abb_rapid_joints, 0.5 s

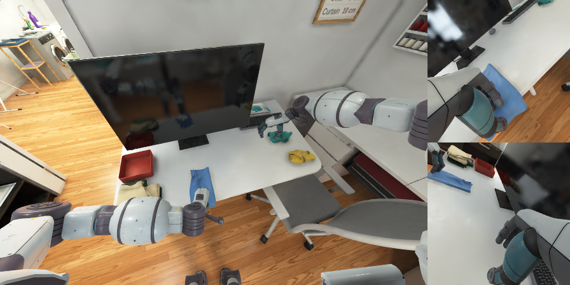R joints 90 54 -114 68 141 -49 -83, 711 -409 429, -1 0 -100, 32 95 0, 57, tips 21 19 153, 30 96 155, 6 97 155. L joints 46 39 -98 126 -5 -84 92, 368 21 301, 3 0 -100, -100 9 -3, 24, tips 21 -36 153, 30 -80 155, 6 -81 154. Torso joints 569. Base. Head -5 48. Camera 105 -7 1073, 67 -6 -74, -9 -100 0
T_ROB_R: MoveAbsJ [90.3,54.0,-114.2,68.3,140.8,-49.0,-83.3], vmax, fine, tool0;
T_ROB_R: g_MoveTo 56.8;
T_ROB_R: Set_thumb [21.2,19.3,153.2];
T_ROB_R: Set_index [29.9,96.2,154.6];
T_ROB_R: Set_middle [5.5,96.9,154.8];
T_ROB_L: MoveAbsJ [46.1,39.4,-97.9,125.8,-4.5,-83.9,92.3], vmax, fine, tool0;
T_ROB_L: g_MoveTo 24.2;
T_ROB_L: Set_thumb [21.2,-36.1,153.3];
T_ROB_L: Set_index [29.9,-80.4,154.6];
T_ROB_L: Set_middle [5.9,-81.0,154.4];
Set_torso [569.4];
Set_base [0.0,0.0,0.0];
Set_head [-5.0,47.9];

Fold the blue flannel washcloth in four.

T_ROB_R: g_MoveTo 57.1;
T_ROB_R: Set_thumb [21.3,20.0,153.2];
T_ROB_R: Set_index [29.9,95.8,154.6];
T_ROB_R: Set_middle [5.5,96.3,154.8];
T_ROB_L: MoveAbsJ [41.9,39.7,-103.0,127.1,-26.4,-87.8,97.2], vmax, fine, tool0;
T_ROB_L: g_MoveTo 35.6;
T_ROB_L: Set_thumb [21.1,-30.8,153.2];
T_ROB_L: Set_index [29.9,-85.3,154.7];
T_ROB_L: Set_middle [5.8,-85.1,154.4];
Set_base [-0.1,0.0,0.0];
